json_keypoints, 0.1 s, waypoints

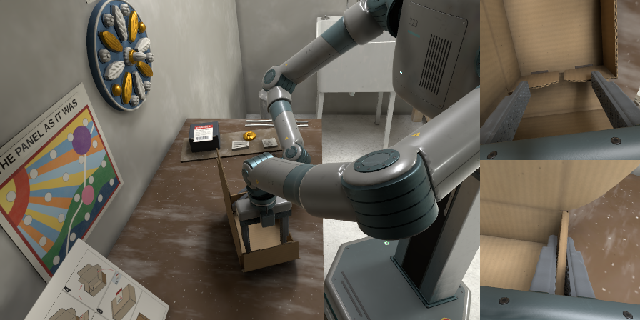R 620 -123 32, 84 -2 -54, -2 -100 0, 9. L 576 102 80, 1 0 -100, -100 2 -1, 87. Base. Camera 709 669 820, -13 -78 -61, -97 24 -10
{"right": {"points": [518.7, -120.9, 96.3, 620.3, -108.6, 32.0, 619.6, -137.9, 32.0]}, "left": {"points": [574.3, 102.7, 200.1, 522.6, 103.4, 79.3, 629.5, 101.1, 80.9]}, "base": [0.0, 0.0, 0.000]}

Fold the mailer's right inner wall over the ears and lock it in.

{"right": {"points": [518.6, -120.1, 72.9, 621.9, -107.8, 11.5, 621.5, -135.8, 11.6]}, "left": {"points": [569.4, 108.5, 224.7, 519.3, 109.3, 103.1, 626.9, 107.1, 106.5]}, "base": [0.0, 0.2, 0.000]}
